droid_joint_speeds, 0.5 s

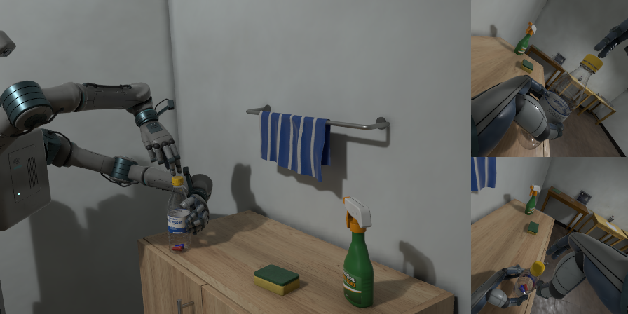R joints 130 9 70 85 55 118 -92, 554 14 247, 16 12 -98, 55 -84 -1, 55, tips 15 12 122, 24 83 123, 6 83 123, -8 31 78, -18 32 70. L joints 55 42 118 77 127 65 157, 560 27 92, -52 -82 -23, -85 53 0, 56, tips 16 -15 122, 20 -88 123, 3 -83 123, -13 -83 120, -28 -84 106. Torso joints 723. Camera 946 -1312 561, -16 97 -21, 99 15 -5

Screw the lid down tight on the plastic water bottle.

[0.24, 0.26, 0.10, 0.43, 0.04, 0.20, 0.01, 0.40, 0.000, 0.000, 0.000, 0.000, 0.000, 0.000, 0.000, 0.000, 0.000, 0.000, 0.000, 0.000, 0.000, 0.000, 0.000, 0.00, 0.00, 0.00, -0.01, 0.00, 0.00, 0.00, 0.56, 0.000, 0.000, 0.000, 0.000, 0.000, 0.000, 0.000, 0.000, 0.000, 0.000, 0.000, 0.000, 0.000, 0.000, 0.000, 0.000]
